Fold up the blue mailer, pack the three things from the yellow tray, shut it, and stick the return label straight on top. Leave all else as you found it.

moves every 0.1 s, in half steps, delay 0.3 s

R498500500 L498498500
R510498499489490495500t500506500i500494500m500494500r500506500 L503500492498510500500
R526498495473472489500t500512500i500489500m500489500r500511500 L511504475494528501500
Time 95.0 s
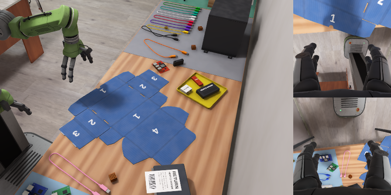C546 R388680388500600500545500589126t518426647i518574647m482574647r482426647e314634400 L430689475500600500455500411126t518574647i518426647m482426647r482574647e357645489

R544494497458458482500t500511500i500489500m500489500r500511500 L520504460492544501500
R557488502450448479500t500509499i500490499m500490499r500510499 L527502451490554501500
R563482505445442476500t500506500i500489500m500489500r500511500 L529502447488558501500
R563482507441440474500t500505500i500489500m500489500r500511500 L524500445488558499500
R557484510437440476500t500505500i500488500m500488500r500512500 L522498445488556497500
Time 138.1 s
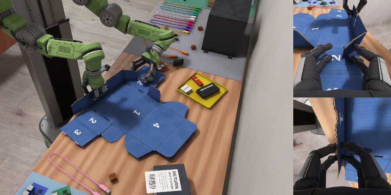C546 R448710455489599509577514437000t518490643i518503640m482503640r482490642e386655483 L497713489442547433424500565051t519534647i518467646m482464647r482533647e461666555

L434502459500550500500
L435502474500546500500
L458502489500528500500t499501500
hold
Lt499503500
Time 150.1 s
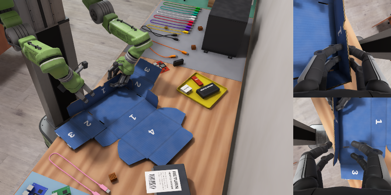C546 R440692436533587538572503431048t519468647i518532646m482532647r482468647e377651474 L468711476447583483438475574000t519508646i518495645m482493645r482506646e451657545

R443574489533500468500 Lr500462471
R483580508526500475500
R520578523516500484500
R534550514507500493500
R531516492
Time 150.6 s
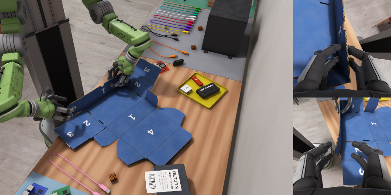C546 R424705428557556560572500431049t519467647i518533646m482532647r482467647e372654465 L468711476447583483437475574000t519508646i518495645m482493645r482506646e451657545

R528500480
R525498480m500504501
R517500489
Rm500505501
Rm500505501
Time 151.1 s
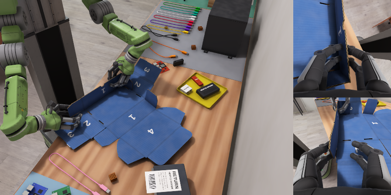C546 R431715429561546564573500431049t519467647i518533646m482530646r482467647e374660459 L468711476447583483437475574000t519508646i518495645m482493645r482506646e451657545

Rt500501500m500506501
R504498501
R523494494m500506501 L496512504
R544488490501498501500m500505500 L496516504
R558488499500496500500t500502500m500501500 L497520506m500536475r500461470
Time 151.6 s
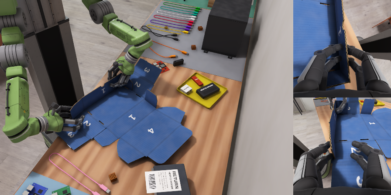C546 R433715427561547564573499431050t519466647i518533646m482531647r482467647e376660457 L468711476447583483437475574000t519508646i518495645m482494645r482506646e451657545

R564490513499494501500m500498500 L497522506i500536472m500538472r500462471
R562494531499484501500m500497500
R559496543500472500500
R548500554500462500500t500502499
R537502559500458500500
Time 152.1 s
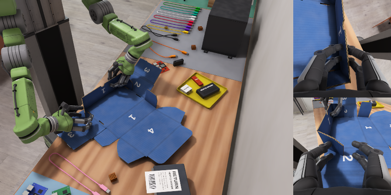C546 R443713427559547566575500434050t518467647i518533646m482536647r482467647e381659454 L468712476447583482437476574000t519508646i518496644m482494645r482507646e451657545

R522502562500458500500
R511502551500464500500t500498500
R492498497500496500500t500498501
R472494441499530501500t500496501
R455484409493546504500
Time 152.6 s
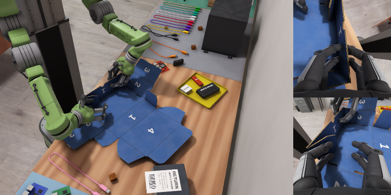C546 R454713443531547583594500465047t518470646i518533646m482534647r482467647e396654449 L468712476447583482438476574000t519508646i518496644m482495645r482507646e451657545

R451474408487542504500t501497501
R462464422475518494500t500499500
R479458442460492483500
R497460463455472474500t500501500
R510468479456462470500
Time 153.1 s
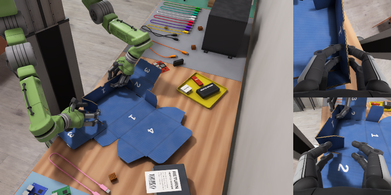C546 R447710428547551572584499445050t518466647i518533646m482534647r482467647e386654449 L468712476447583483438476574000t519508646i518496644m482495645r482507646e451657545

R517472483456458467500
R517472486456456467500
R517472486453456467500 L499510504
R517472486453458467500 L500502503
R516472487456458467500 L503496503499500504500
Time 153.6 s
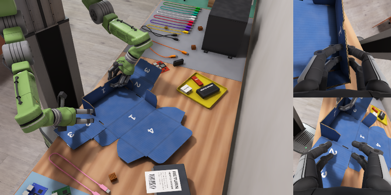C546 R445701417547565560588462472050t519467647i518533646m482534647r482467647e385653449 L468712476447583482438476574000t519508646i518496644m482495645r482507646e451657544

R514472486456458467500 L503492506493500507500
R516472479458458466500 L504490507491500508500
R517478466463460466500 L503490508491500508500
R523496438482472467500 L503490508490500510500
R528522418501486473500 L503492506493500510500
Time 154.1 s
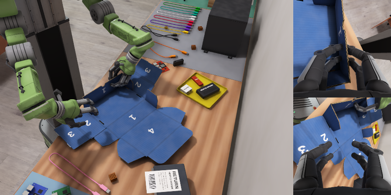C546 R450694412546574549572436528050t519467647i518533646m482534647r482467647e387655451 L469711476445581481438475575000t519508646i518496644m482494645r482507646e452656545

R526552435510496482500 L501496501496500507500
R517570466509500489500
R507552493504502496500
hold
hold
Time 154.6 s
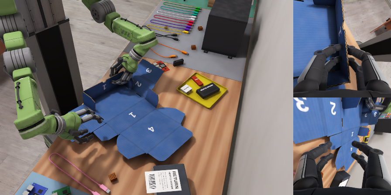C546 R457697397554567551545425549050t519467647i518533646m482534647r482467647e391651436 L470708477439576476440476576000t519508646i518496644m482494645r482507646e453656546

R499498504500502500500
hold
hold
hold
hold
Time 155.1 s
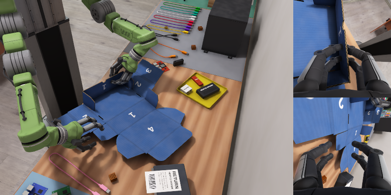C546 R458703396556564552544423547050t519467647i518533646m482534647r482467647e392651433 L469708477439576476440476576000t519508646i518496644m482494645r482507646e452656546

R500498506 L499498504
L497498506
R500496506
L499500504
R500498503
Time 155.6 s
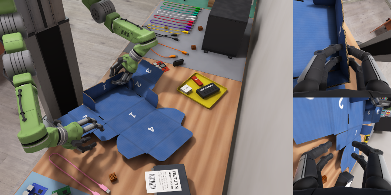C546 R458703396556564552544423547050t519467647i518533646m482534647r482467647e392651433 L470708477439576476440476576000t519508646i518496644m482494645r482507646e452656546

hold
R501512507
R507534516
R520538531500502500500
R538522547
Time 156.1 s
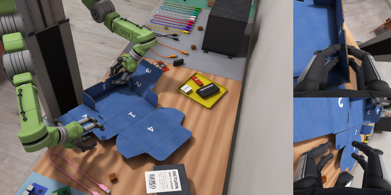C546 R458703396556564552544423547050t519467647i518533646m482534647r482467647e392651433 L469708477439576476440476576000t519508646i518496644m482494645r482507646e452656546

R537504545 L499502501501500499500
R521494527 L496508501504500496500
R506490511 L493516501508500494500
R501488504 L492520497510498493500
R507480510496500501500 L492520497511498492500
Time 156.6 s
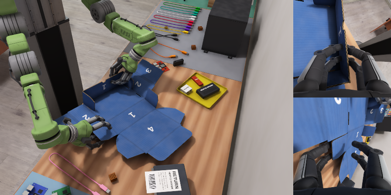C546 R464710404557564552544423546050t519467647i518533646m482534647r482467647e394656439 L469709477440576476440476576000t519508646i518496644m482494645r482507646e452656546

R518464518492500506500 L490522501510500493500
R530458530489500511500r500503499 L492520503507500496500
R540462537487500513500 L493522504
R544478541484500513500
R544492541482500516500
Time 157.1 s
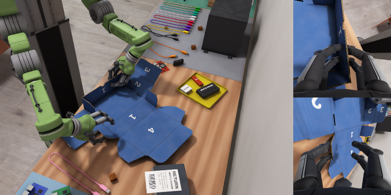C546 R468704407555568549547427550050t519466647i518533646m482534647r482465647e395657444 L468712476447583482437476574000t519508646i518496644m482495645r482507646e451657545

R542510545479502518500t500501499
R545524548476502521500r500500501
R541538547473500524500t500501499
R534546540473500524500r500499500
R525552531477500520500t500501500
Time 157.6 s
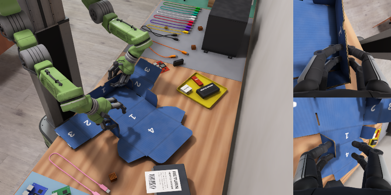C546 R477701417545581537556442559050t519466647i518533646m482534647r482468646e400659452 L468712476447583482437476574000t519508646i518496644m482495645r482507646e451657545

R517552520483500514500
R506520508494500506500t499500501
R493462501507502493500
R480420494516502484500
R466404489520500483500
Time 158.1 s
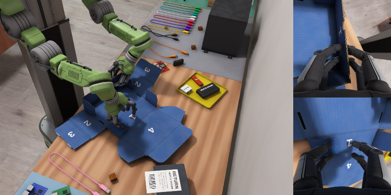C546 R485714426528594518565468569049t519468646i518533646m482534647r482467646e407661461 L469712476447583482437476574000t519508646i518496644m482495645r482507645e451657545

R449416477521498482500t501500500
R425440464521498482500
R408462456520498483500
R400472453520498486500
R398478455518498487500 L493516504
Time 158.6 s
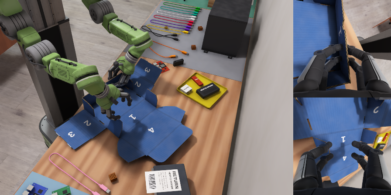C546 R479696424539588529560452564049t518467647i518533646m482534647r482467646e401659458 L468712476447583482437476574000t519508646i518496644m482495645r482507645e451657545

R397482456516498487500 L496504501
R397488462514498489500 L499498501503500503500
R393496469513498490500 L500494503497500506500
R390502474511498492500 L501490504493500507500
R388502476509500492500 L501490507491500508500
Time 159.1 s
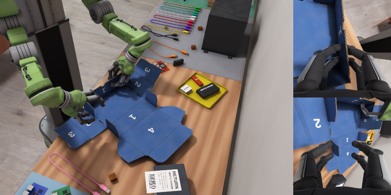C546 R454689413550576542552435555049t519467647i518533646m482534647r482467646e387657453 L468712476447583483437475574000t519508646i518496644m482495645r482507645e451656545

R393510477509500492500 L503490508493500510500
R398522480508498494500 L503492508493500510500
R422542487507498496500e473468479 L503494506494500506500
R462566498e486500489
R489564506e497520497 Le504510496
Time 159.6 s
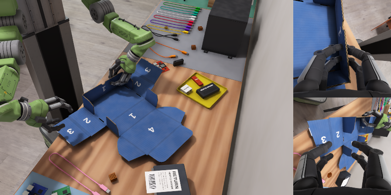C546 R423690405556566550545425548049t519467647i518533646m482534647r482467646e373648449 L469709477442578478439476575000t519508646i518495644m482494645r482507645e452656546

R497534506e500514500 L501500501500500503500
R500504503
hold
hold
R508528509497500503500
